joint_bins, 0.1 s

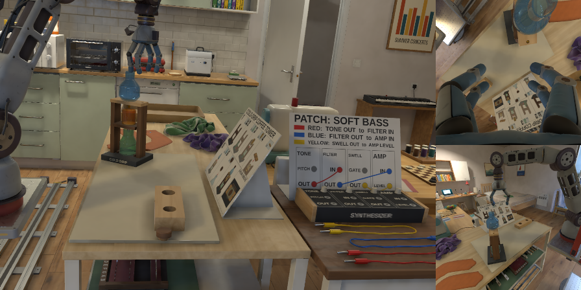R joints -49 24 71 0 86 -2, 680 440 384, -1 0 -100, 63 77 0, 75, tips 18 -46 146, 18 45 146, -18 45 146, -18 -46 147. Torso joints 373. Base. Camera 663 -1099 547, 19 95 -27, 98 -17 8

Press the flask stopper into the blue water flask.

134 121 144 128 119 128 153 128 128 128 128 128 128 128 128 128 128 128 128 128 128 128 128
